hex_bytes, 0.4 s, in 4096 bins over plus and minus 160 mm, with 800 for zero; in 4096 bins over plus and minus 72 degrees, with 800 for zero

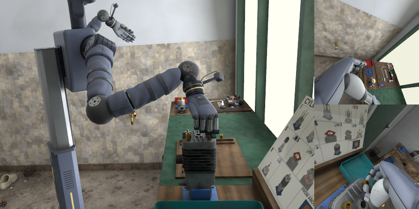R 138 332 808, 1 100 0, 29 0 -96, 2, tips 18 34 106, 18 58 108, 7 45 63, -10 43 56, -22 41 51. L -159 21 1868, 82 54 -17, 1 -32 -95, 96, tips 15 12 123, 21 -106 124, 4 -106 125, -13 -107 122, -28 -104 102. Base. Camera 576, -2 26 97, 100 7 0

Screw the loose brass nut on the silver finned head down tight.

7F87EA8017FD802B7AFFF8008008008008008008008008008008008008008008008008008008008008000008008008008008008008008008008008008008008008007FE8007FF
